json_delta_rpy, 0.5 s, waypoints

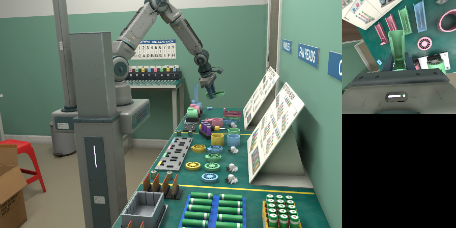R 443 -411 939, 31 -22 -93, -88 30 -37, 30. Base. Camera -1336 -549 1285, 95 20 -24, 20 -98 -4

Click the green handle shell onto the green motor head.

{"arm": {"position": {"x": -36.5, "y": 49.6, "z": 5.1}, "rotation": {"roll": -33.7, "pitch": 8.7, "yaw": -7.9}, "grip": 0.00}}
